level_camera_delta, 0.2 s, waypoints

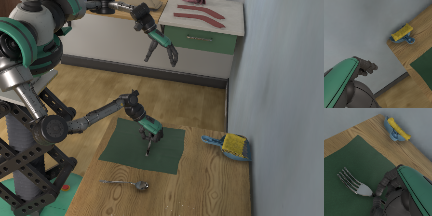R 49 985 1321, 0 100 1, 100 0 -6, 0, tips 18 36 107, 20 52 108, 6 44 67, -10 42 60, -22 40 54. L 61 729 1544, 0 100 0, -98 0 19, 96, tips 15 12 123, 21 -106 124, 4 -106 125, -13 -107 122, -28 -104 102. Base. Camera 993, 5 53 85, 100 -9 0

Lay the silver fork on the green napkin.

R500500500500500500501t500497500i500503500m500500500r500500500l501500500 L500500500 B500500500
